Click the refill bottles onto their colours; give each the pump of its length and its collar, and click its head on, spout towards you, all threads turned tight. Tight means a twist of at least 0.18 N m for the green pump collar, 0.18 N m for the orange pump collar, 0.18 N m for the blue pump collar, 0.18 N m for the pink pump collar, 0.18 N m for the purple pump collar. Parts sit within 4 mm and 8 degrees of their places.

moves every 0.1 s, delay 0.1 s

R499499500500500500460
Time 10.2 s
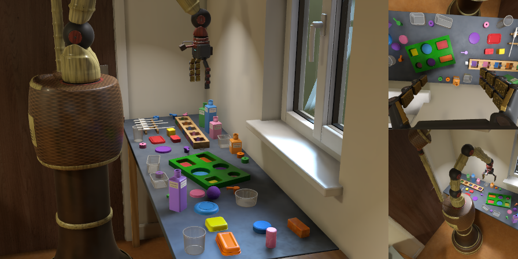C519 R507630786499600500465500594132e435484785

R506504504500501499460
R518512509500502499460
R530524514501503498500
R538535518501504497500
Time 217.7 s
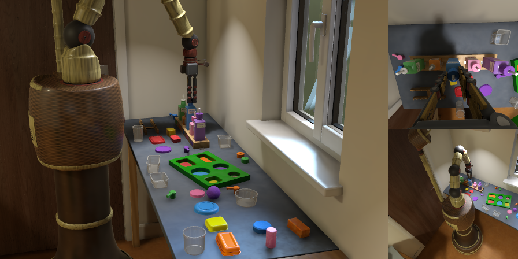C519 R495665867500600500528500404031e446510831

R499498499500558500500
R499498499500559500500
R499498499501559500500
R499498499501559500500
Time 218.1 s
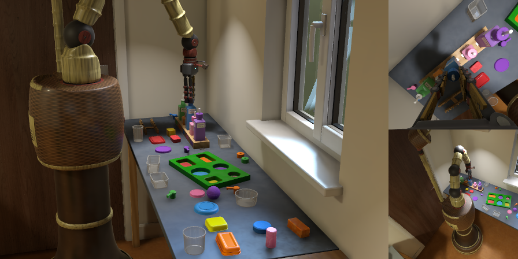C519 R495665867500600500452500412031e445510831

R499498499501559501500
R499498499501559501500
R498498499501559500500
R498498499501559500500
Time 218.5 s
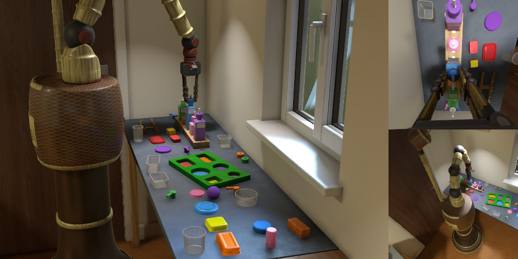C519 R495666867500600500402500480031e445510831

R498498499501559500500
R498498499501559500500
R499498499501559501500
R499498499501559501500
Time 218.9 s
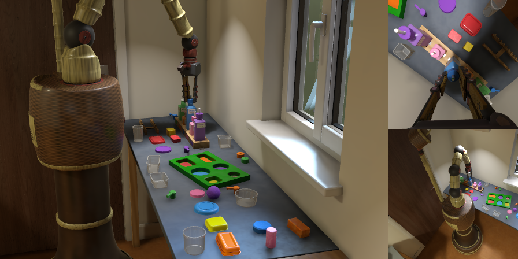C519 R495666867500600500421501562031e445510832

R498498499501559500500
R498498499501559500500
R499498499501559500500
R499498499501559500500
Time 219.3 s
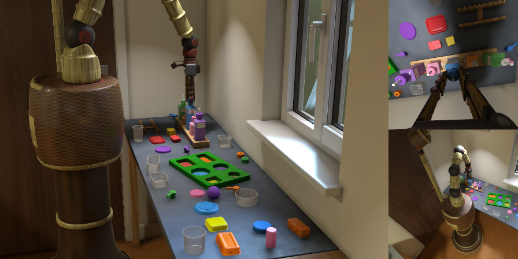C519 R495666867500600499497501600031e445510832

R499498499501559500500
R499498499501559500500
R499498499501559500500
R499498499501559500500
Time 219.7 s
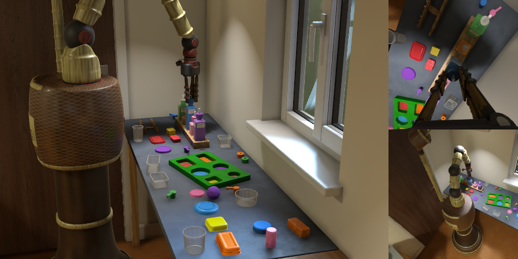C519 R495666867500600499574501567031e445510832

R499498499501559500500
R499498499501559500500
R499498499501560500500
R499498499501556500510
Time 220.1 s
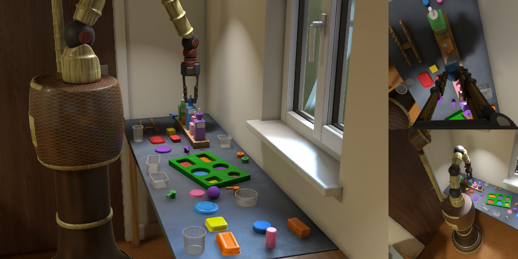C519 R494666867500600499599500487031e446510832

R499498499501535500509
R499498499500513500500
Re506499505
hold
